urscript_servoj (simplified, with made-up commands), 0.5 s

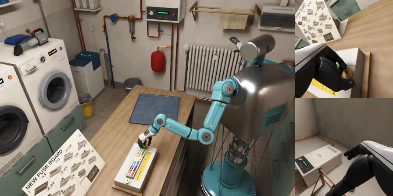R joints 38 61 -35 135 -29 -50 63, 529 -257 1294, 97 -11 -22, 25 32 91, 96, tips 15 -12 123, 21 106 124, 4 106 125. L joints -24 31 64 99 17 -80 40, 138 728 937, 0 0 -100, -5 -100 0, 21, tips 15 -22 124, 15 -72 126, 6 -44 74. Torso joints 388. Base. Camera -770 1082 2014, 75 -32 -58, -41 -91 -3
right: servoj([0.6578, 1.0705, -0.6055, 2.3620, -0.5078, -0.8662, 1.0993])
right: rq_move(0)
right: set_thumb([0.015, -0.012, 0.123])
right: set_index([0.021, 0.106, 0.124])
right: set_middle([0.004, 0.106, 0.125])
left: servoj([-0.4168, 0.5371, 1.1126, 1.7315, 0.2959, -1.3954, 0.6935])
left: rq_move(199)
left: set_thumb([0.015, -0.022, 0.124])
left: set_index([0.015, -0.072, 0.126])
left: set_middle([0.006, -0.044, 0.074])
set_torso([0.388])
set_base([0.000, 0.000, 0.0000])

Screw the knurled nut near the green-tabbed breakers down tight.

left: servoj([-0.4178, 0.5367, 1.1118, 1.7296, 0.2939, -1.3931, 0.6923])
left: rq_move(231)
left: set_thumb([0.015, -0.029, 0.124])
left: set_index([0.015, -0.060, 0.126])
set_base([0.000, 0.000, -0.0004])
